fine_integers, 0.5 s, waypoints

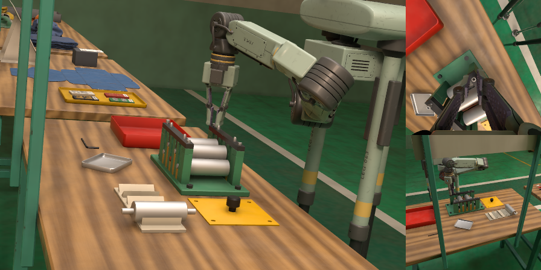R 499 -33 132, 0 1 -100, -78 62 0, 14. Base. Camera 1220 1562 474, -39 -90 -22, -92 37 13
49857,-3345,13159,-13644,28221,67,1396,0,0,0

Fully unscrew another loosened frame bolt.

49790,-3417,13176,4579,31083,37,1344,-36,-33,-11
